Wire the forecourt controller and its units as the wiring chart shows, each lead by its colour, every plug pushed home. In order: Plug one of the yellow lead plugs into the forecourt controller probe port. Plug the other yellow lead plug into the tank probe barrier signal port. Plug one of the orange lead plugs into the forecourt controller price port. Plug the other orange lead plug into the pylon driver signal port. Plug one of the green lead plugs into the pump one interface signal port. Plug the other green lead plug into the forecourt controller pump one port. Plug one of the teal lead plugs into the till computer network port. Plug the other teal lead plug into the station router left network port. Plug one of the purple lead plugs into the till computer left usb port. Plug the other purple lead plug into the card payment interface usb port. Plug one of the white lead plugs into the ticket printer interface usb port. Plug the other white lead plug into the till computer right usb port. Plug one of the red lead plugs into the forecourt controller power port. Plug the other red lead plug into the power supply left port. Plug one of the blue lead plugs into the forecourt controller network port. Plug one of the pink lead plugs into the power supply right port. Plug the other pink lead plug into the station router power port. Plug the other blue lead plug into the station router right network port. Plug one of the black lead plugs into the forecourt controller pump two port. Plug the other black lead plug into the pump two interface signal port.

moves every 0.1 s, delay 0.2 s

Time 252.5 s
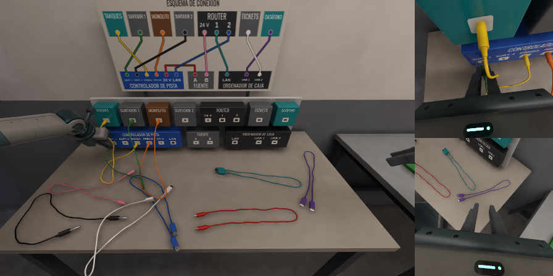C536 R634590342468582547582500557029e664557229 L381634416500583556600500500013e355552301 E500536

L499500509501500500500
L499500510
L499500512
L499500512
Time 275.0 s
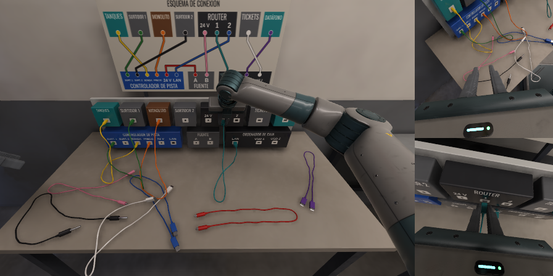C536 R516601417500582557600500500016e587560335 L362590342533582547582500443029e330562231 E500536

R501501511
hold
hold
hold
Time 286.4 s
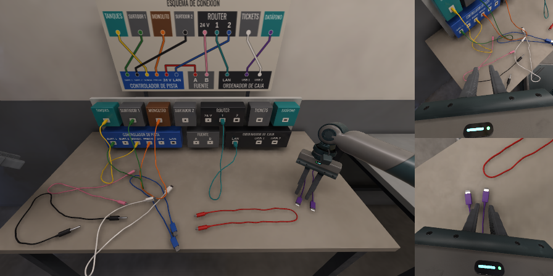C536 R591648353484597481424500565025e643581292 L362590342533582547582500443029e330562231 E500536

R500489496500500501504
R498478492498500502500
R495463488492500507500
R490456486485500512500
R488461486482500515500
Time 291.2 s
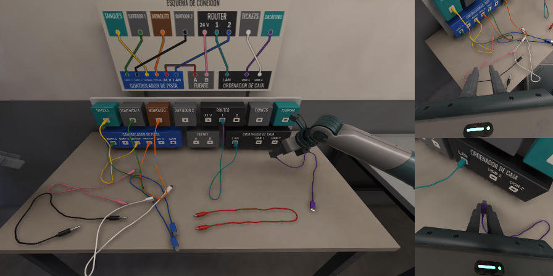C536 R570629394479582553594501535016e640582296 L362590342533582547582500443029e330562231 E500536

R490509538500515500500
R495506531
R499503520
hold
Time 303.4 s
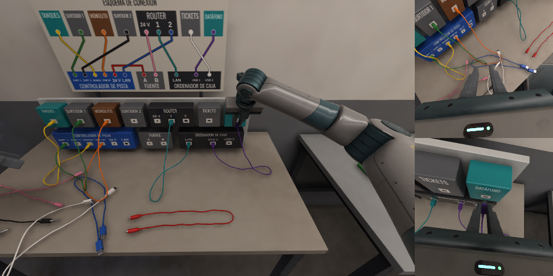C536 R531600412500583555600500500016e600566330 L362590342533582547582500443029e330562230 E500536

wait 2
R501500500
R502500503
R502501505
R502500506
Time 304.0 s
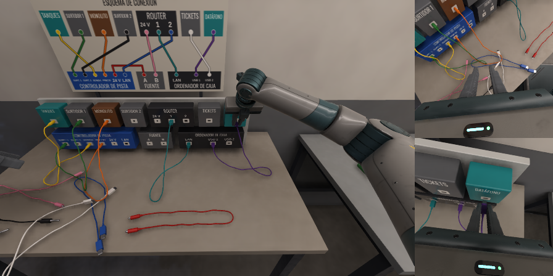C536 R531600413500583555600500501016e600566330 L362590342533582547582500443029e330562230 E500536

R501500506
R501500506
R501500507
R501500508
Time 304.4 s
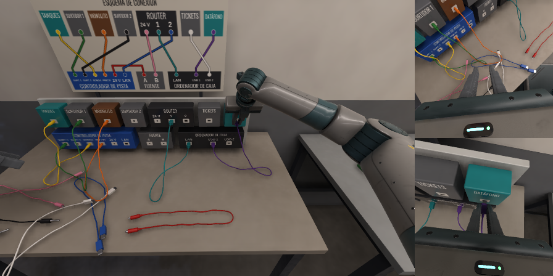C536 R531600415500583555600500501016e598566331 L362590342533582547582500443029e330562231 E500536

R501500510
R501501511
R501501511
hold
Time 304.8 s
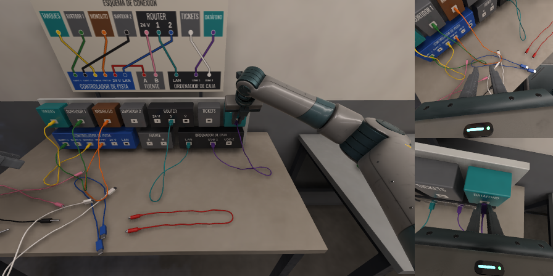C536 R531600417500584554600500501016e597565332 L362590342533582547582500443029e330562231 E500536

hold
hold
R501500503502500500500 L508509502
R500500500501500500514e501496500 L516519504500501500500
R500500499500500500500 L527532506499506501500
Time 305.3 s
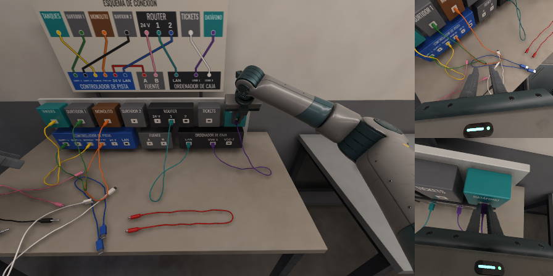C536 R531600417500584554600500501016e596565332 L362590342533582547582500443029e330562231 E500536

R500499497 L535541507499512501500
R502493486 L539549507498519502500
R506485475 L541554507498524502500
R516478462501497500500 L538557507498526503500
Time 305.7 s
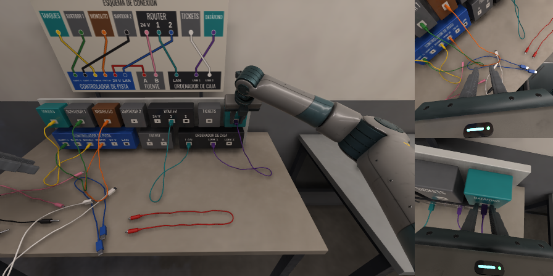C536 R531601416500585553600500501030e597564331 L370601344536583543577500436029e330561234 E500536

R529474452501495500500 L533559505498526503500
R546476448500492500500 L524556503498523503500
R560481449500491501500 L516550501499518502500
R570488452500489501500e574498448 L509539500499512502500
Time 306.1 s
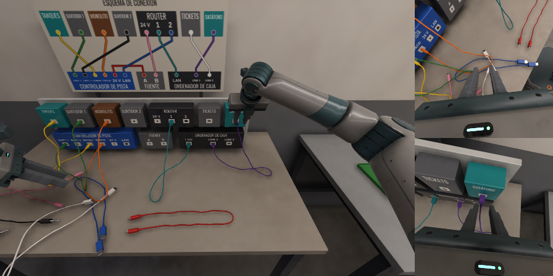C536 R536594404498584555600499504030e610562325 L382620346544585529555500416029e331557246 E500536

R574492455500488500500e576499439 L504529500500507501500e504499516
R576495457500487500500 L501516500500504501500e502497510
R576497458500486500500 L500507499
R576499458500486500500
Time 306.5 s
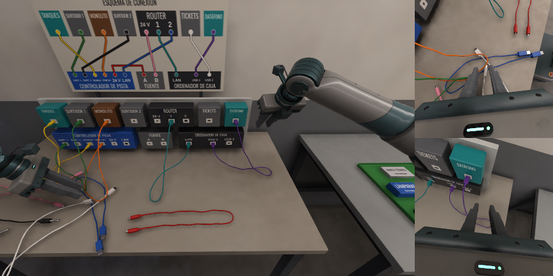C536 R558589389491583555599500516030e635562306 L385633347546586521542500409029e332556253 E500536

R576500458500486500500
R575500459500486500500
R575500459500486501500
R575501458501486501500 L500500500
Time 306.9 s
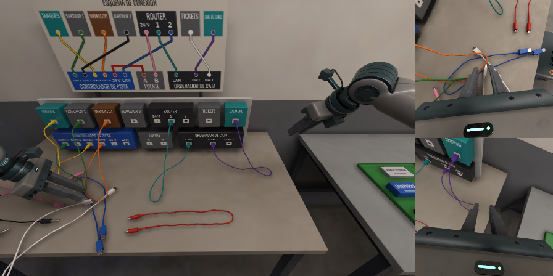C536 R583589375482583553595500532030e653562279 L385634347546586521541500409029e332556253 E500536

R574501457501487501500
R574501456501488500500
R572501456501489500500
R564501458500491500500
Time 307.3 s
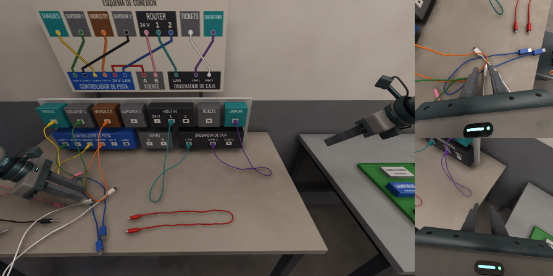C536 R605589363474582551589500545030e661560258 L385634347546586521541500409029e332556253 E500536

R554501462500493500500
R540501471500495500500
R528501478
R516501487
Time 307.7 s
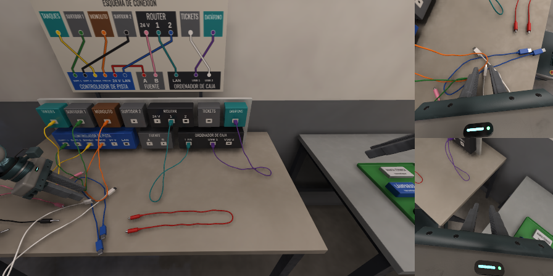C536 R627590349468582548583500555030e664555236 L385634347546586521541500409029e332556254 E500536

hold
hold
hold
L500491497501501499500
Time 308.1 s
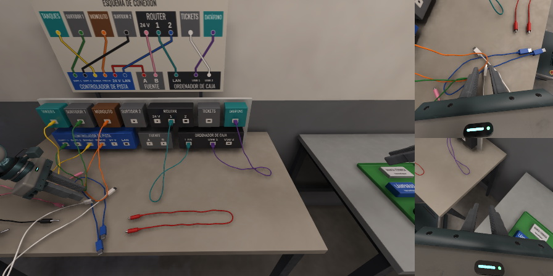C536 R634590343467582547582500557030e664553229 L385634347546586521541500409029e332556254 E500536

L501483495501503498500
L502480496503509493500
L503485499504516487500
R500500499 L502498501505518484500
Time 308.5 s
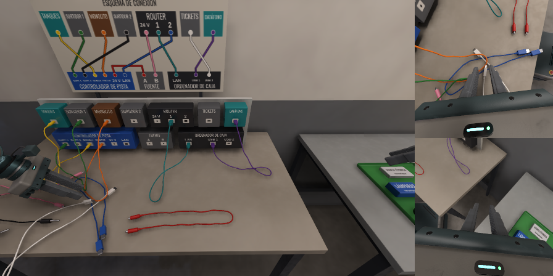C536 R634590344467582547582500557030e664553229 L386630346549585520538500408029e332556252 E500536

L501509502505518484500
L501515500504513488500
L500514500503509491500
L500509499
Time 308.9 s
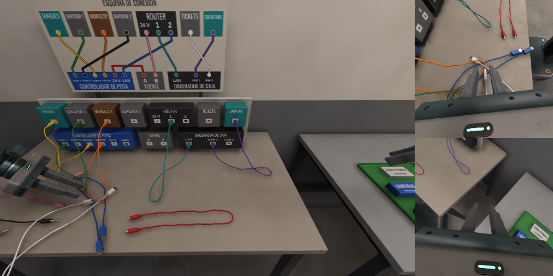C536 R634590343467582547582500557030e664553229 L386631347566574512519500402029e333557257 E500536

L500505499501502498500
L500501499
hold
hold
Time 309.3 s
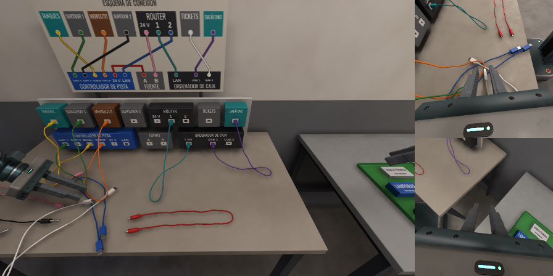C536 R634590343467582547582500557030e664553229 L386634347570571511515500401029e333558260 E500536

L500501499500500500491
L500504499
L500506499
L500507498
L500507498500501500500
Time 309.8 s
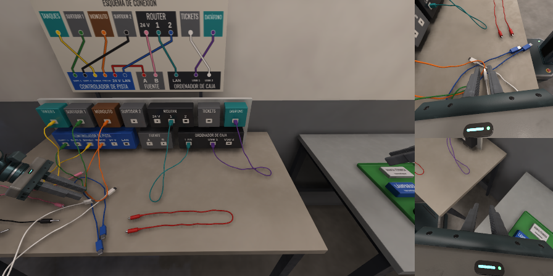C536 R634590343467582547582500557030e664553229 L386635347570571510515500401020e333558260 E500536

L500507498
L500508498
L500508499
L500507498
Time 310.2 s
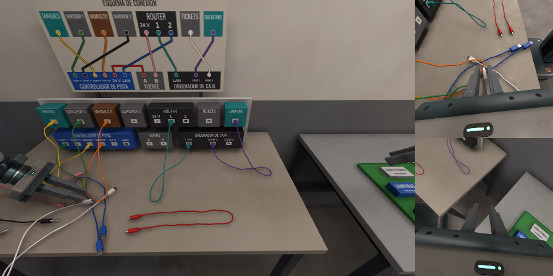C536 R634590343467582547582500557030e664553229 L386637346570571510514500401020e334558261 E500536

L500507499
L500507498
L500508499
L500507499
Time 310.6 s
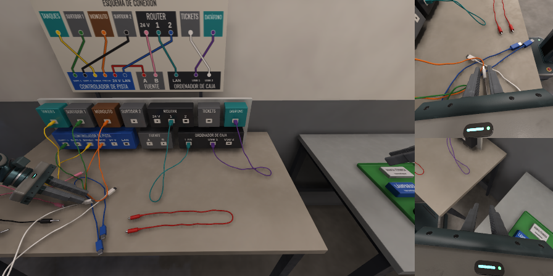C536 R634590343467582547582500557030e664553229 L386640346570571510514500401020e334559262 E500536

L500507499
L500507499
L500507499
L500507499
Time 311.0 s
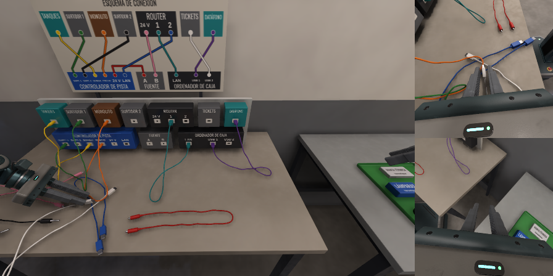C536 R634590343467582547582500557030e664553229 L386642346570571510514500401020e334560262 E500536

L500507499
L500507499
L500506499
hold
